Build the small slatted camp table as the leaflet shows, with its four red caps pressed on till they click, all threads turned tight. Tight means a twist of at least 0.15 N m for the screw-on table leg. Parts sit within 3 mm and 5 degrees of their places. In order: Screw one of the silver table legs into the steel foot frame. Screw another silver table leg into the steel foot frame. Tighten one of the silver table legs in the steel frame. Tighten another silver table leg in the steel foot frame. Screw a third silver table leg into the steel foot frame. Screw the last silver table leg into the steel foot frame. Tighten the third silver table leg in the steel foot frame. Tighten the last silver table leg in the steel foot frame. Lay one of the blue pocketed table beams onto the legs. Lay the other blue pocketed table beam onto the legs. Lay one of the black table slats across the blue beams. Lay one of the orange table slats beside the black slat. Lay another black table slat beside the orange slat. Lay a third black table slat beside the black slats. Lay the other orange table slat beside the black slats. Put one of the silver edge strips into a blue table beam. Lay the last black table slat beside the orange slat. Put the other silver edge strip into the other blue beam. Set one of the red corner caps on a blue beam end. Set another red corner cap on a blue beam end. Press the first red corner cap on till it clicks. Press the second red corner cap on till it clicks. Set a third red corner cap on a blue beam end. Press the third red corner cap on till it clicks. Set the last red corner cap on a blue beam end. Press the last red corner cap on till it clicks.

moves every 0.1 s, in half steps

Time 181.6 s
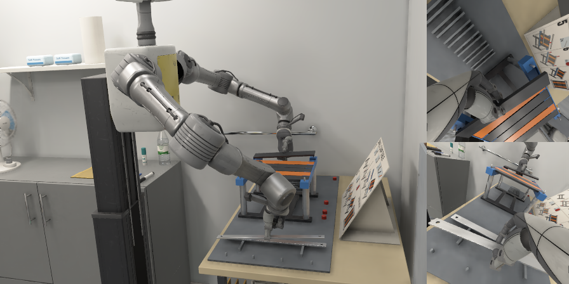C513 R537658569480598506530500595005t517536622i519567625m507549568r489547561e489559493 L570626698470516406487402487003t517461635i526442636m507441635r489441631e505551768

Lt502479492
Lt502479492
Lt502479492
Lt502479492
Lt502479492
Lt502479492m499504498
L496498499t502479492
L496500499503500503500t502479492
L497504497506498507500t502479492
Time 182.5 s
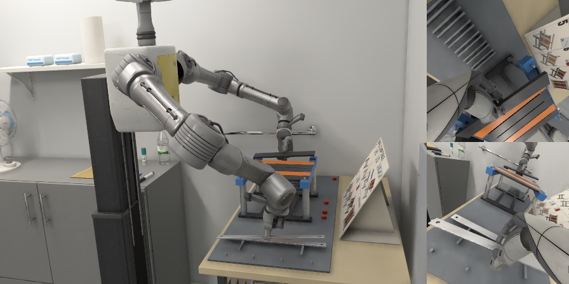C513 R537658570480598506530500595005t517536622i519567625m507549568r489547561e489559493 L570626698470516406488402487003t517461635i526442636m506441635r488441631e505551768

L497506497508498508500t502479492
L497506497508498506500t502479492
L497508497t502479492
L497508497502500501500t502479492
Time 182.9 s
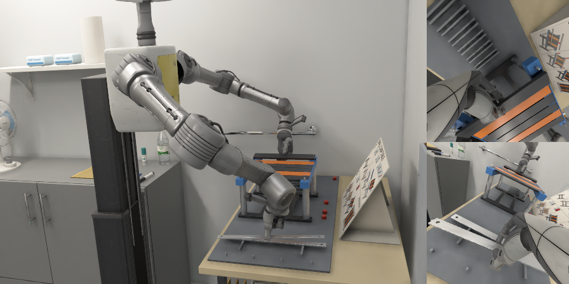C513 R537658569480598506530500595005t517536622i519567625m507549568r489547561e489559493 L570628698470519407493402482003t517461635i526442636m506441635r488441631e507552767

L497508497t502479492
L497504495500500500500t502479492m500504499
L495506495492498502500t502479492
L495508497484498504500t502479492r501504498
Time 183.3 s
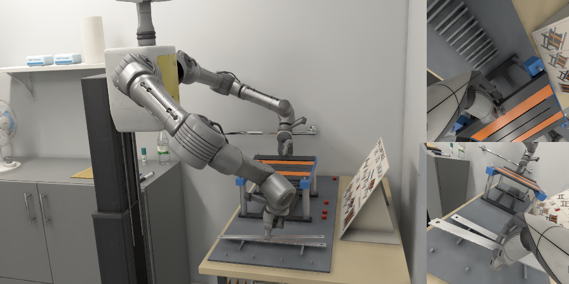C513 R537658569480598506530500595005t517536622i519567625m507549568r489547561e489559493 L570630697470518406494402484003t517461635i526442636m507441635r488441631e507553766

L498512499481500507500t502479492
L498510499481502507500t502479492
L498506499486500503500t502479492r500503499
Lt502479492
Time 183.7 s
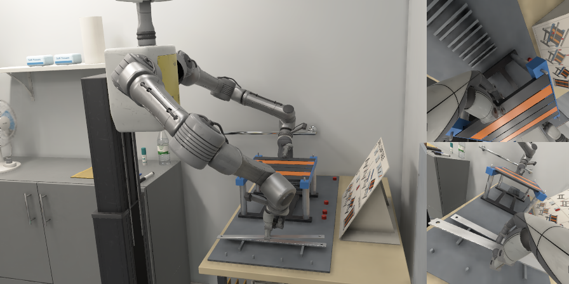C513 R537658570480598506530500595005t517536622i519567625m507549568r489547561e489559493 L570632697470504405498400496003t517461635i526442636m507441635r489441631e508560764

L498498499t502479492
Lt502479492
Lt502480492
R502484508500506500500 Lt501490497i498506498m500502499r500501499
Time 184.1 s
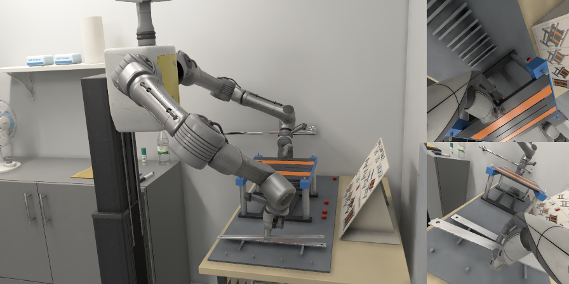C513 R537658569480598506530500595005t517536622i519567625m507549568r489547561e489559493 L570632697470504405498400496003t517461635i526442636m507441635r489441631e508560763

R511462520500516500500 L498500499t500501500i500499500m500499500r500499500
R519436535502526500500
R526414549502536500500 Lm500499500r500499500
R531400558504544499500 Lt500500499i500499500m500499500r500499500
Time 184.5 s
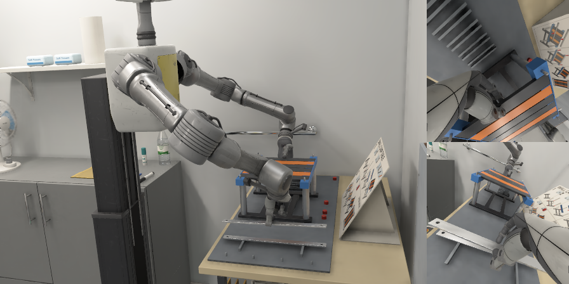C513 R541647576481598510546500589005t517536622i519567625m507549568r489547561e489556491 L570632697470504405498400496007t516463635i526440636m507440635r489440631e508560763

R532392562503548497500 Lt500501500i500498500m500498500r500498500
R535394568503550497500 L498498500502500500500t499504500i500494500m500494500r500495500
R541400574504552499500 L499496502506500499500t499508500i500491500m500491500r500491500
R547416581504552499500 L499494506510500498500t499509500i499489500m500490500r500489500
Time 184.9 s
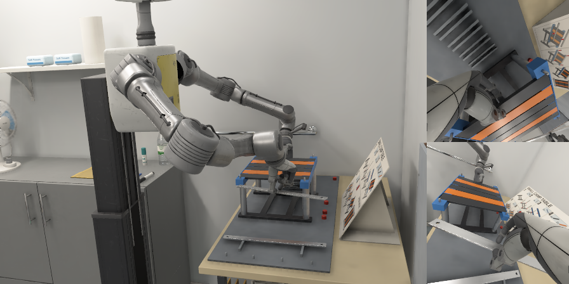C513 R549625591487598517574498568005t517536622i519567625m507549568r489547561e487563493 L570632698470506405497400495016t516467635i526435636m507434635r489435631e508559764

R551434591504552499500 L502494510513500495500t498510500i499489500m500489500r500488501
R555456600504552499500 L503494512517500494500t498509500i500489500m500489500r500489501
R559476609503552497500 L503492514517500494500t498510500i500489500m500489500r500489500
R563488614501552498500 L501492514517500494500t498511500i500489500m500489500r500489500
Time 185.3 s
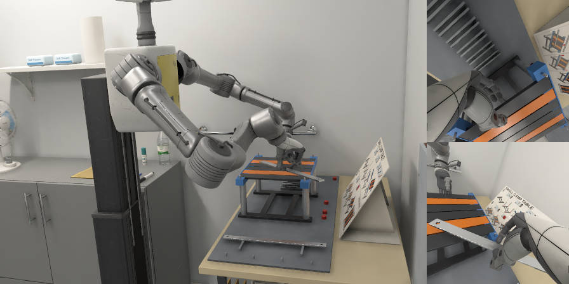C513 R561615611495597523593496536005t517536622i519567625m507549568r489547561e497579512 L571632700470517406494401484042t514479635i525421636m507421635r489420632e507555766

R561496617501550498500t503511496i501487493m500500499e564556651 L502494516519500493500t499509500i500491500m500491500r500490500
R562500619501550498500e559540658 L501494514517500496500t499505499
R561500617501550498500e552526664 L500494510514500497500
R561502617502550500500e546514670 L499494506511500495500
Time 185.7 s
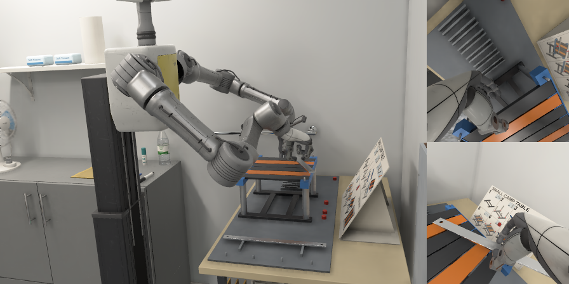C513 R576615635504597525600495501006t517536623i518567624m507549568r489547561e509588544 L572632704471529409491404473059t512487634i525412636m507412635r489411632e507550767

R561502617501550498500e538498672 L501494504507500496500
R551514599501546498500e523492653 L499496502504500499500
R534526572501536498500e511486615 L498498500502500500500
R518536539501524498500e511482561
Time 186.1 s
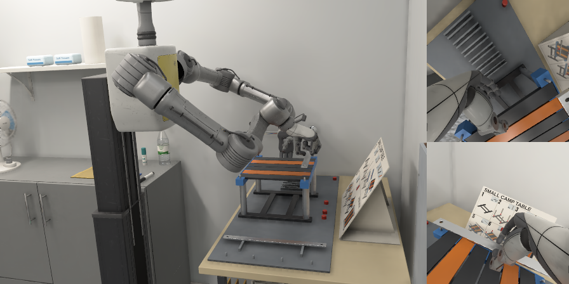C513 R586617654512596524596496472006t517536623i518567624m507549567r489547561e514587573 L572632705471533410489405469059t512487634i525412636m507412635r489411632e507549768

R505540513500512498500e515480521
R498532499e513486501 L497496495
hold
hold
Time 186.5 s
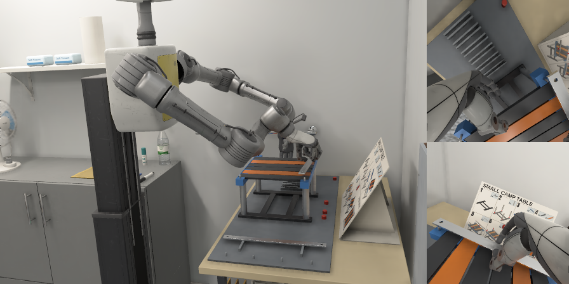C513 R588624657514596523593495464006t517536623i518567624m507549567r489547561e516584575 L573631704472533410489406469059t512487634i525412636m507412635r489411632e507549768

hold
hold
R498498499
hold
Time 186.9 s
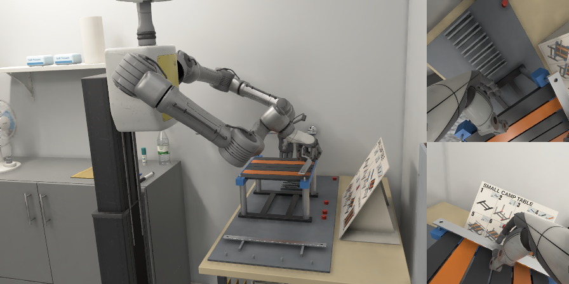C513 R588624658514596523593495464006t517536623i518567624m507549567r489547561e516584575 L572632705472533410489406469059t512487634i525412636m507412635r489411632e507549768

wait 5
R497496497
hold
hold
hold
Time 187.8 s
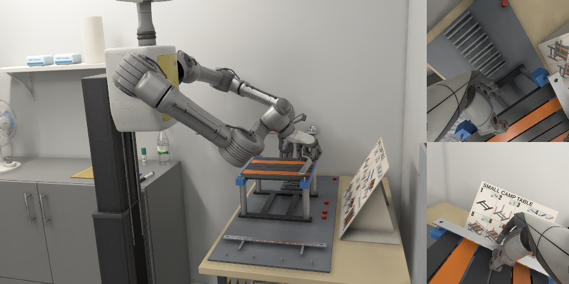C513 R588624657514596523593495464006t517536623i518567624m507549567r489547561e516584575 L573632705472533410489406469059t512487634i525412636m507412635r489411632e507549768

Lt500501500i499498500m500501499
Lt499506501i498491501m499515493r499508498
Lt498514501i495483500m498529478r499530486
Lt497519500i494480499m499535460r499542464
Lt497517498i493485497m501525459r500536451
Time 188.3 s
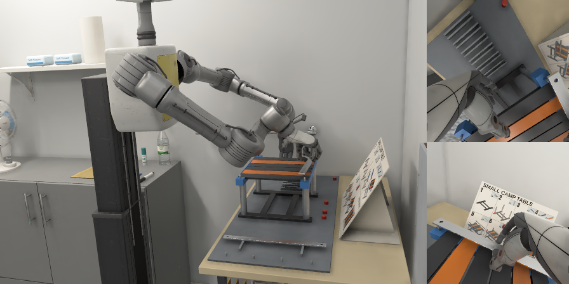C513 R588624657514596523593495464006t517536623i518567624m507549567r489547561e516584575 L573632705472533410489406469066t510501635i520395636m505442612r488441616e507549768

Li496493498m502511470r501516456
hold
Lm500501493
hold
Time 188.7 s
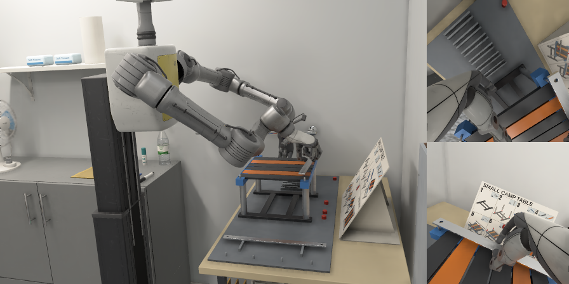C513 R588624657514596523593495464006t517536623i518567624m507549567r489547561e516584575 L573632705472533410489406469073t509510633i517390635m507453582r489457572e507549768

R497498497502498500500 Lr500499499
R497500495504496501500
R497502495504494501500
R497502495504494501500
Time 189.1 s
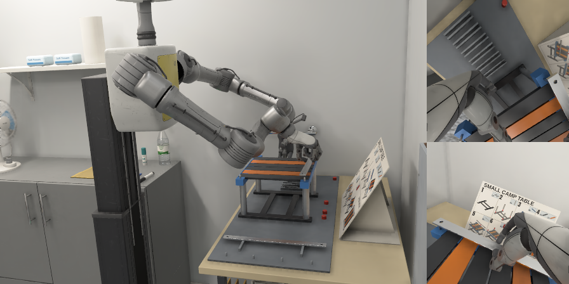C513 R588624657513596525594496467006t517536623i518567624m507549567r489547561e516585573 L573632705472533410489406469073t509510633i517390635m506453580r489456571e507549768

R497500497502494501500
R498500499
R498502499
R496506499
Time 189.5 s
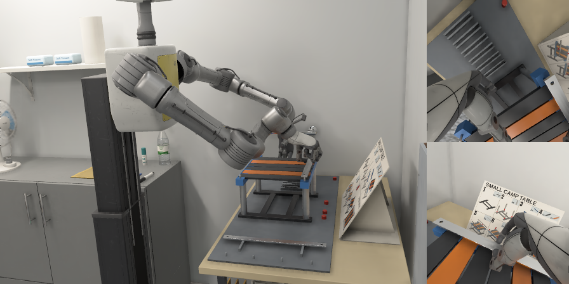C513 R588625657512596527595497469006t517536623i518567624m507549567r489547561e516585572 L573632705472533410489406469073t509510633i517390635m506453580r489456571e507549768

R495506497
R497506497
R499506496
R498508499
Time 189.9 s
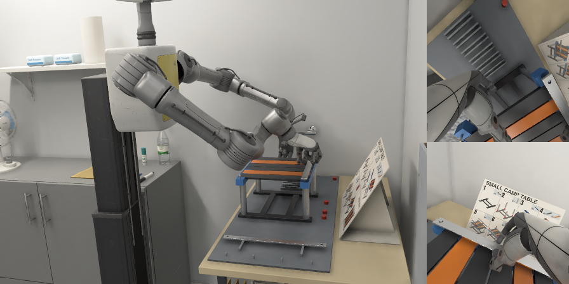C513 R588627657512596527595497469006t517536623i518567624m507549567r489547561e515586572 L572632705472533410489406469073t509510633i517390635m506453580r489456571e507549768

R498508499
R498506499
R498504499
hold
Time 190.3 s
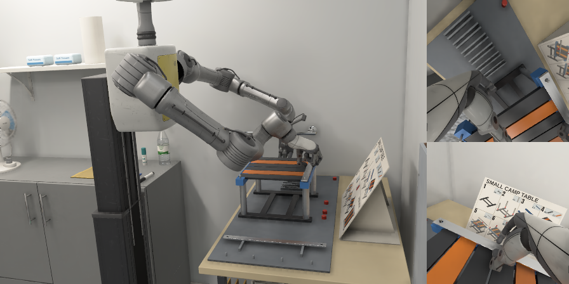C513 R588629657512596527595497469006t517536623i518567624m507549567r489547561e515587573 L573632705472533410489406469073t509510633i517390635m506453580r489456571e507549768

hold
Rt502511496i502488494 Lt500498501i499500500
Rt501505499i501494498 Lt501493501i500504501
R496498499t500499500i500501500 Lt502490501i500507501
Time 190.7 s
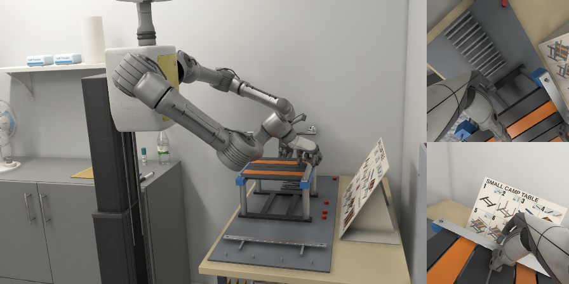C513 R588629657512596527595497469006t517535623i518567624m507549567r489547561e515587573 L573632705472533410489406469068t509507634i516392636m506453580r489456571e507549768

Lt501490500i500509500
R498498499 Li500510499
Rt500497500i500502500m500499502r500499502 Lt501496499i500509498
R497494497t499495500i499505500m500499506r500498505 L498494499500502500500t501493499i500510495
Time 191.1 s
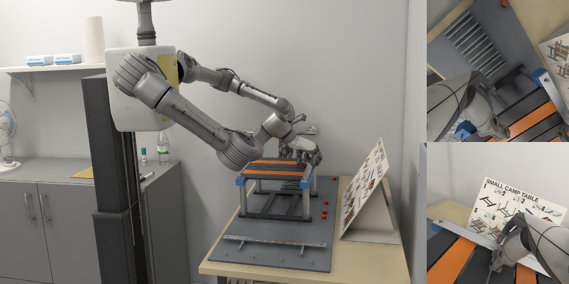C513 R588629657512596527595497469008t517534623i518569624m507548569r489546562e515587573 L572631705471533410489406469052t511497634i516406634m506453580r489456571e507549768

R493476489500496500500t499492499i499508499m500499506r500497507 L500470498499510494500t502491496i500510492
R490456476500490498500i499506499m500500507r500498507e515484468 L499440496494520485500t502489493i500510490
R478452444495476497500m500500506r500499505e514480421 L500408492492534477500t502490490i500509493
R464458412491460498500m500500506r500500503e506478379 L499390486489544472500t503490492i501509497
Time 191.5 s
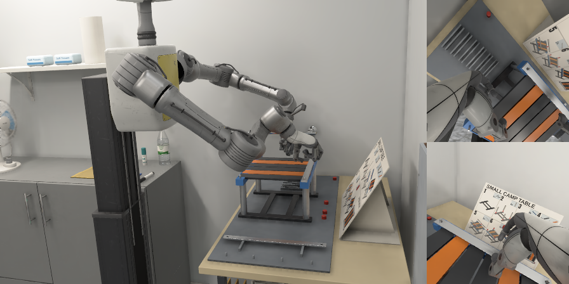C513 R586622652511596526597495477018t516527622i517575623m507547576r489543569e516585564 L572621704462533414476406474033t513485627i516418624m506453580r489456571e506543769

R457462391489450498500r500500502e496470355 L495388464488552466500t502490495i500504499
R455462383489446497500e490456348 L489400439485556463500t501492499i500504500
R453462384487444497500e484440350 L481428412485558463500t499503503i500503499
R453462384487444499500e477426353 L475454391485558463500t499501503i501507498m500500498r500500498
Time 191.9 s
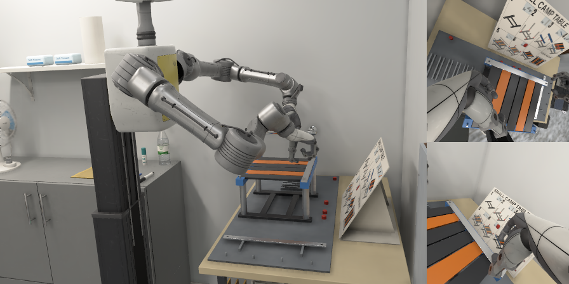C513 R577615629505598520599492514019t516526622i517576623m507547580r489543571e514576533 L570601693441539430447415498022t515477623i517424624m506453580r489456571e508538769

R453462384487444499500e468412362 L471476373485554465500t499504499i500501500m501500500r500501500
R453462384487442499500e462400369 L467490364486552466500t501499497m500500501r500500501
R453462382487442499500e456388379 L464496361488550466500
R453460382487444499500e453376392 L464494361488550466500t501496499
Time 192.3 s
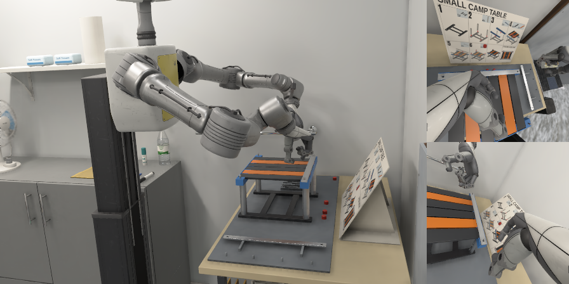C513 R566607602500599511582494557019t516526622i517576623m507547580r489543571e506557506 L563599664428552454432434533023t515479622i517425624m506453580r489456572e517547762

R451460382489444498500e448364406 L464494361486550466500t500498500i500501500
R452462386489446498500 L464494363486550466500t500493499i501507498m500500498r500500498
R459466399489452498500 L462498363485550465500t500499500i500499500m500499500r501500500
R468470417492462500500 L461506365487550464500t500499500i500499500
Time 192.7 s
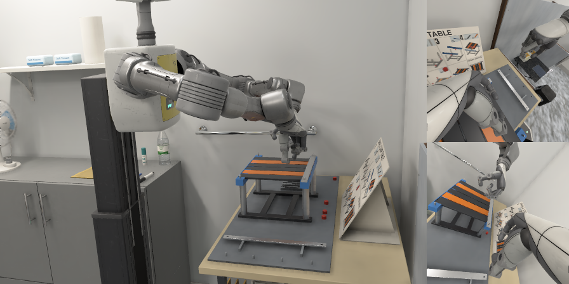C513 R557599580500600503556497583019t516526622i517576623m507547580r489543571e494532489 L555599636429567476437456564018t516474622i518427623m506453579r489456571e530559746

R475478440494472499500 L462524371487554464500t500500501i499496501m500500501r500500501
R482484459496480501500 L464546379485556463500
R489492480496488501500 L468572395485554463500t500499500
R497496495 L469592409485552463500
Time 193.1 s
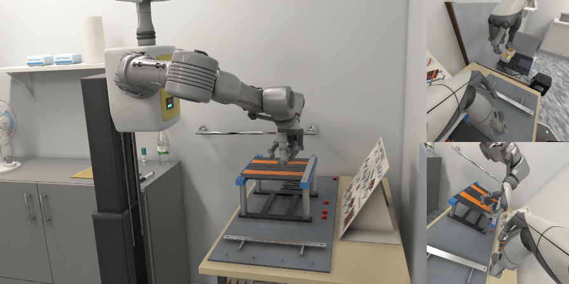C513 R555597572501600501546499589019t516526622i517576623m507547580r489543571e489521485 L550609614441580493456475586019t516474622i517424624m506453580r489456572e539570724

L473606422485552465500
L475614430487550464500e499548422
L476616436487548464500
L476616436487548464500
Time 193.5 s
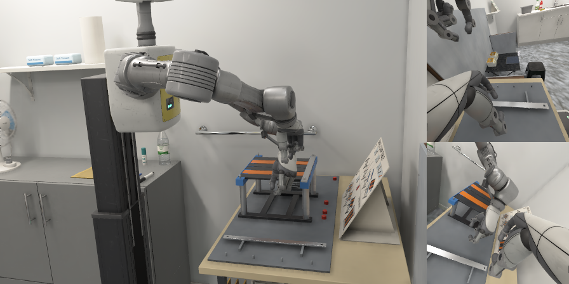C513 R555597572500600500545500589019t516526622i517576623m507547580r489543571e489521485 L545635597465594504491493599019t516474622i517424624m506453580r489456572e540580707

L476616436488550466500
L475616440488548466500
L479604449489542470500
L485586463490532476500
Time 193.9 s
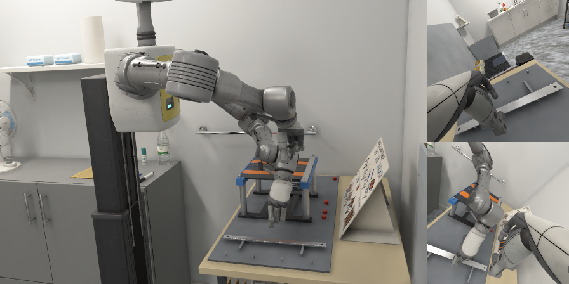C513 R555597572500600500546500589019t516526622i517576623m507547580r489543571e489521485 L542655585486599504521499598019t516474622i517424624m506453580r489456572e537587691

L489564480492520485500
L492546494496508493500
L497526503499502496500
hold
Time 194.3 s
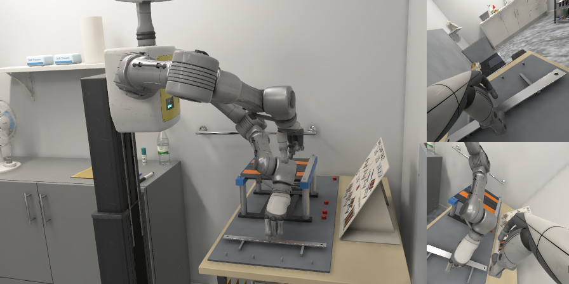C513 R555597572500600500546500589019t516526622i517576623m507547580r489543571e489521485 L541665582493600503530500595019t516474622i517424624m506453580r489456572e534591685

hold
hold
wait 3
R498500507 L499498504
hold
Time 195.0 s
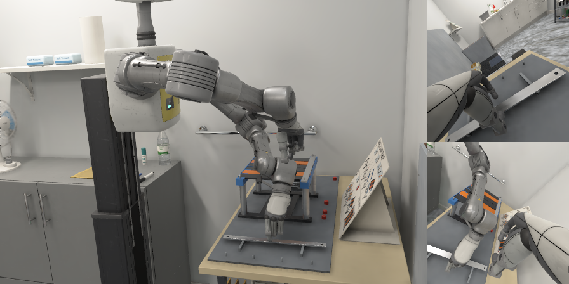C513 R555597572500600500546500589019t516526622i517576623m507547580r489543571e490521485 L541666582493600503530500595019t516474622i517424624m506453580r489456572e534591686

hold
R499498502500500500500
hold
Lt500499500i500502500
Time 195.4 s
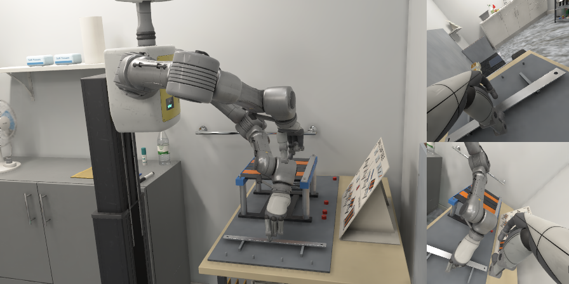C513 R555597572500600500546500589019t516526622i517576623m507547580r489543571e490521486 L541666582493600503530500595019t516474622i517424624m506453580r489456572e534591686

L499506502t501495500i501505500
L499514502
L497516503t501495500i501505500
L499512502t501495500i501505500
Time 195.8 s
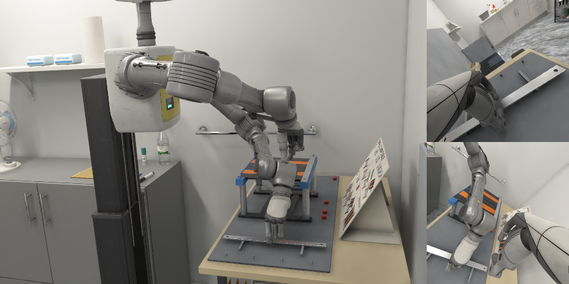C513 R555597572500600500546500589019t516526622i517576623m507547580r489543571e490521486 L541668582493600503530500595011t517468622i518430624m506453580r489456572e533591685

Lt501495500i500505500
Lt501495500i500505500
Lt500499500i500502499
Lt500496498i501505497m500500499r500500498
Lt500496498m500500497r500500497
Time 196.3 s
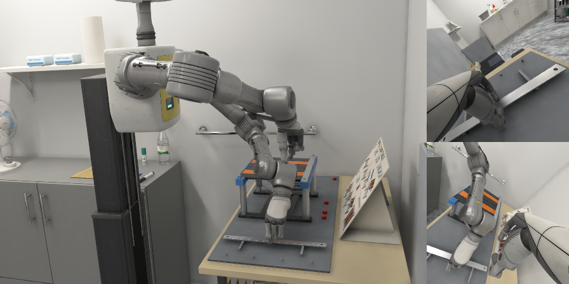C513 R555597572500600500546500589019t516526622i517576623m507547580r489543571e490521486 L541669582493600503530500595006t517466622i519433623m507453579r489456570e533592685

Lt500495498i500506498r500500497
Lt500495499i500505499m500500497r500500497
Lt500494499m500500497r500499497
hold
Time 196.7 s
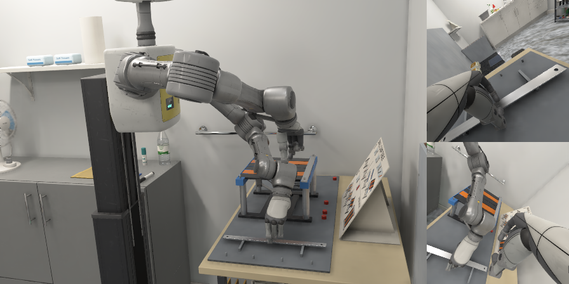C513 R555597572500600500546500589019t516526622i517576623m507547580r489543571e490521486 L541669582493600502530500595006t517466622i518434623m507453575r489456566e533592685

hold
L497492503
L497484503
L498472500t500493498i501506498m500499499r500500499
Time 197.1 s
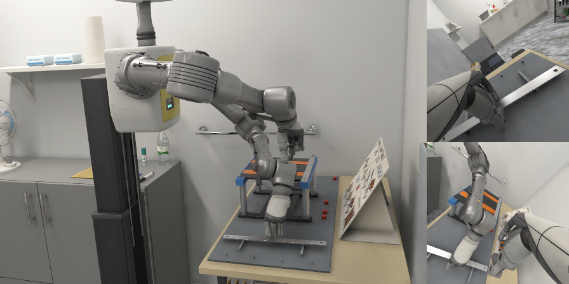C513 R555597572500600500546500589019t516526622i517576623m507547580r489543571e490521486 L541667583493600503530499595006t517465623i518433624m507453574r489455566e533591686

L498462500t500493497i501507497m500499498r500500498
L499456502t500492497i501508497m500499498
L499458502t501491497i502509496m500500498r500499498
L499472502t501490497i502510496m500500498
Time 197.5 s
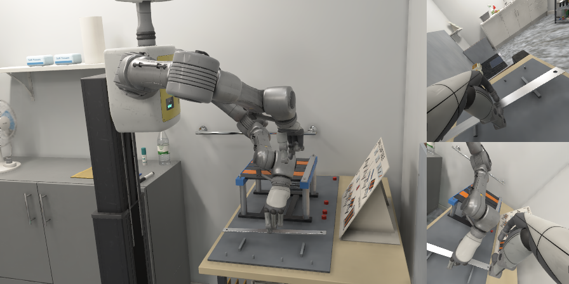C513 R555597572500600500546500589019t516526622i517576623m507547580r489543571e490521486 L541659582494600502530500596006t517465622i518433624m507452572r489455563e535589688

Lt500490496i502511495m500500498r500499498
Lt501489496i502512495m500499498
Lt501488496m500499498r500499498
Lt501488496m500499498
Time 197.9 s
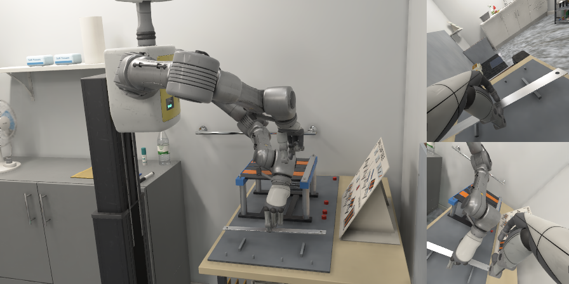C513 R555597572500600500546500589019t516526622i517576623m507547580r489543571e490521486 L541659582493600503530500596006t517465622i519433624m507451570r489454562e536588688

Lt501489496
Lt500489496r500500499
Lt500489496m500500499
L497494503498502500500t500489496
L492474510498510500500t500489496
L487448522500518500500t500489496
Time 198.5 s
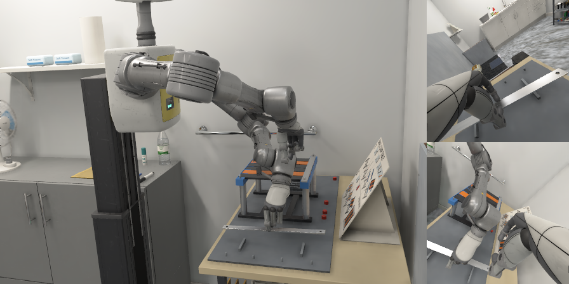C513 R555597572500600500546500589019t516526622i517576623m507547580r489543571e490521486 L540657583493600502532500595006t517465623i519433624m507451568r489453560e536588689

L479420532500530502500t500489496
L473402542501538504500t500489496
L470388546501544504500t500489496
L469384551501546504500t500489496
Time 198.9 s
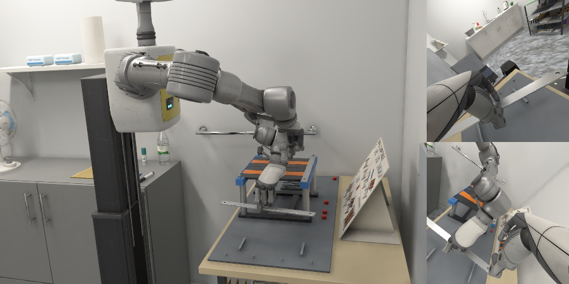C513 R555597572500600500546500589019t516526622i517576623m507547580r489543571e490521486 L536638591493600504554501584006t517465623i519433624m507451568r489453560e545576694

L468392561501548504500t500489496
L470404573503550505500t500489496
L472424589503550505500t500489496
L478444604503550505500t500489496
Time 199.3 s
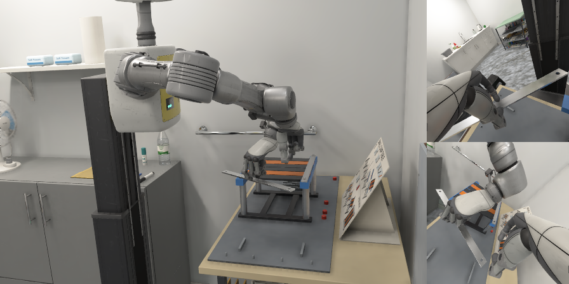C513 R555597572500600500546500589019t516526622i517576623m507547580r489543571e490521486 L530620602493600506577501564006t517465623i519433624m507451568r489453560e551563701

L481470618503550505500t500489496e504458559
L484484627501550504500t500489496e495466565
L485494631501548504500t500489496e490470568
L487498633503546505500t500489496
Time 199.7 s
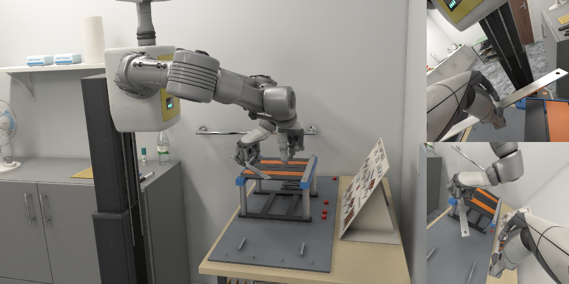C513 R555597572500600500546500589019t516526622i517576623m507547580r489543571e490521486 L526615630494599509596503529006t517465623i519433624m507451568r489453560e550556715

L491500632503548505500t500489496
L497502630503548503500t500489496
L509508630503548503500t500489496
L520514625505546503500t500489496
